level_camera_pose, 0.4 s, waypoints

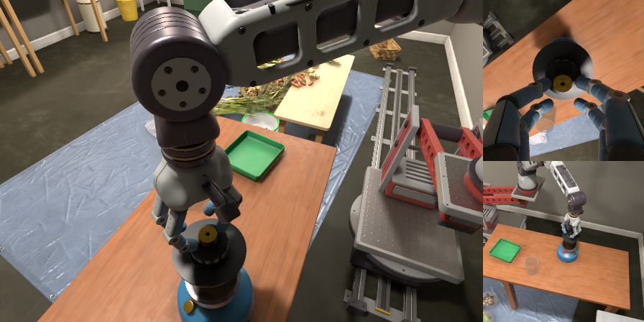R -57 362 239, 0 100 1, -81 0 -59, 34, tips 18 -25 147, 18 25 147, -18 24 146, -18 -24 146. Camera 1337, 1 69 72, 100 -1 0
R486590310500600501419500441034t500500500i500500500m500500500r500500500

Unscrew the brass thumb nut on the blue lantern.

R490590310499600501406499534034
